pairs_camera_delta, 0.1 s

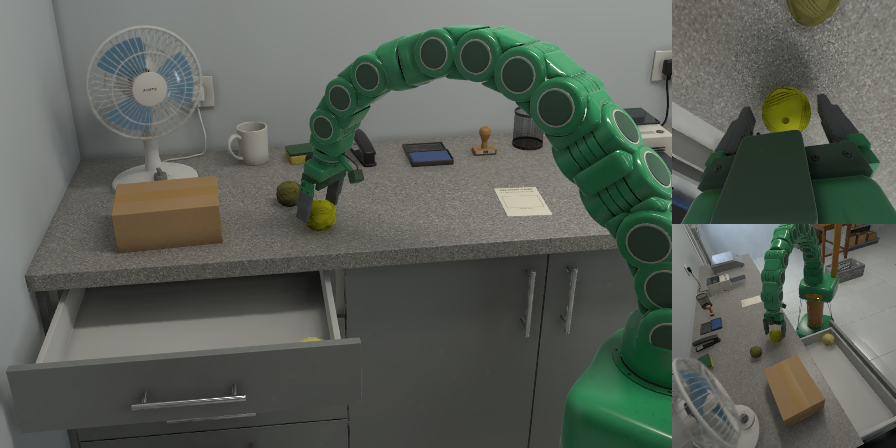R -40 -38 1748, -18 80 58, 60 -37 70, 91. Camera 1716, -3 -89 -45

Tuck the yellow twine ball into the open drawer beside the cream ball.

position x=-3 y=+14 z=+10 rotation rx=+0.2 ry=-0.1 rz=+0.2
